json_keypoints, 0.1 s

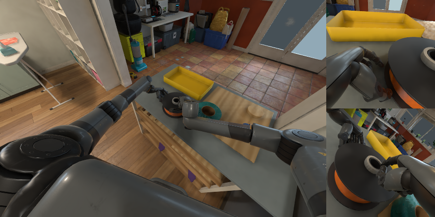R 598 56 873, 20 4 -98, 95 23 21, 0, tips 35 77 95, 30 113 119, 6 40 64, -13 38 59. L 689 207 812, -20 -60 -77, -97 23 7, 36, tips 18 -11 123, 27 -84 125, 6 -44 75, -13 -40 67. Base. Camera 120 25 1438, 59 20 -78, 32 -95 0
{"right": {"points": [573.5, 51.3, 990.7, 588.3, 53.9, 871.2, 607.3, 58.6, 875.4], "thumb": [34.9, 77.0, 94.6], "index": [29.9, 113.3, 119.3], "middle": [5.6, 40.0, 64.4], "ring": [-13.0, 37.6, 59.0]}, "left": {"points": [713.3, 278.9, 905.1, 661.9, 213.3, 814.3, 716.6, 200.1, 810.4], "thumb": [17.7, -11.2, 123.5], "index": [27.0, -84.4, 124.7], "middle": [5.6, -43.8, 75.3], "ring": [-13.1, -40.0, 66.8]}, "base": [0.0, 0.0, 0.000]}

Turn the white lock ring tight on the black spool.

{"right": {"points": [551.8, 65.0, 985.7, 563.8, 66.5, 865.8, 582.9, 71.2, 869.5], "thumb": [35.3, 77.2, 95.4], "index": [28.7, 102.4, 123.3], "middle": [5.6, 40.0, 64.3], "ring": [-12.8, 37.0, 59.7]}, "left": {"points": [712.4, 277.4, 900.5, 663.8, 211.0, 809.2, 714.6, 199.0, 805.9], "thumb": [15.7, -15.2, 123.5], "index": [26.9, -84.3, 124.7], "middle": [5.6, -43.8, 75.4], "ring": [-13.2, -39.8, 66.5]}, "base": [0.0, 0.0, -0.001]}
